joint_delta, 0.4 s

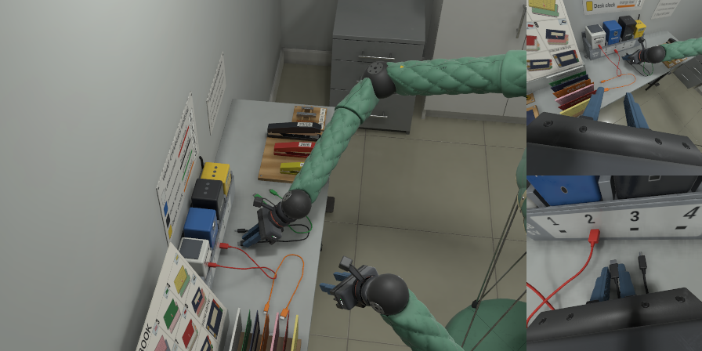R joints 70 22 -96 84 -154 52 74, 940 54 17, 71 17 -68, 23 -97 0, 16. L joints 12 47 10 126 -105 80 -12, 674 391 312, 58 -53 -62, -67 -74 0, 36. Torso joints 733. Base. Camera 676 1387 1724, 11 -68 -72, -99 -12 -3

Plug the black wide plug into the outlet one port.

R518502503521514533511484 L499500500500500500499500 T501 B500500500
